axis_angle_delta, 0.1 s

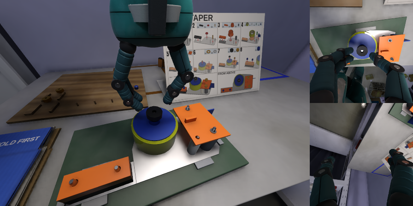R 344 -250 275, 32 -12 -94, 35 94 0, 126, tips 0 -75 146, 12 74 147, -12 74 147. L 314 113 141, -1 1 -100, 58 -82 -1, 37, tips 0 28 145, 12 -27 146, -12 -27 147. Base. Head 28 40. Camera 183 40 255, 68 36 -64, 47 -88 0

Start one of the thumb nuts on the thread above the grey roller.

right position: 0.0 0.0 0.0
left position: 0.0 0.0 0.0; gripper: 3.8; thumb: 0.0 0.0 0.1; index: 0.0 0.0 0.0; middle: 0.0 0.0 0.0
base: -0.5 0.1 0.0
head: 0.0 -0.1
